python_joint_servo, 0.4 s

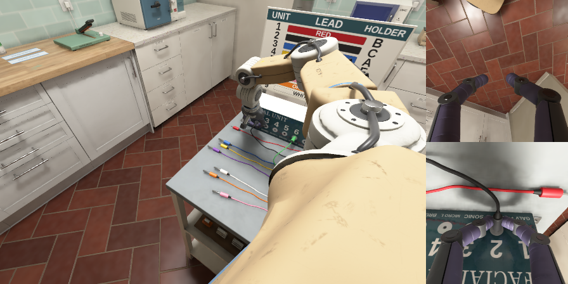R joints 84 74 -111 68 -62 -19 86, 301 -724 44, -1 -45 -89, 100 -1 0, 7, tips 0 -12 145, 0 12 146. L joints 126 42 -121 131 -71 10 114, 325 294 188, 8 5 -100, -51 86 0, 25, tips 0 21 146, 0 -20 147. Torso joints 538. Base. Head -55 44. Camera 65 -69 591, 41 -59 -70, -82 -57 0
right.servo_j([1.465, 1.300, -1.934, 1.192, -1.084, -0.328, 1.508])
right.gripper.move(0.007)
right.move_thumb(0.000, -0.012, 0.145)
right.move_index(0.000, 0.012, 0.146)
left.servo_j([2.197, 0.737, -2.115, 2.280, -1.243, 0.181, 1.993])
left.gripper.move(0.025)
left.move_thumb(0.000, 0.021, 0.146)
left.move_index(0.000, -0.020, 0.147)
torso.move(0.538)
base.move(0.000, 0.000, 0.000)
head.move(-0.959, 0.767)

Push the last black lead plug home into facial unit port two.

right.servo_j([1.451, 1.283, -1.936, 1.115, -1.056, -0.296, 1.466])
right.gripper.move(0.000)
right.move_thumb(0.000, 0.008, 0.136)
right.move_index(0.000, -0.015, 0.131)
left.servo_j([2.196, 0.733, -2.114, 2.279, -1.243, 0.182, 1.995])
head.move(-0.958, 0.767)
